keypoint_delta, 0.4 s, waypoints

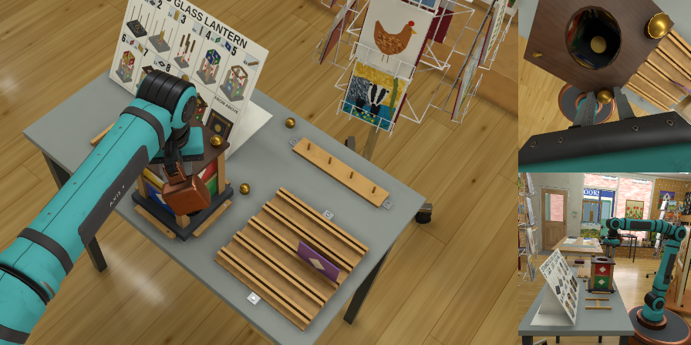R -124 959 641, 0 100 0, 99 0 12, 33. Camera 1172, 3 83 56, 100 -4 0

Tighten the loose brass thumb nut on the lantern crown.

R500500500528500460472500540
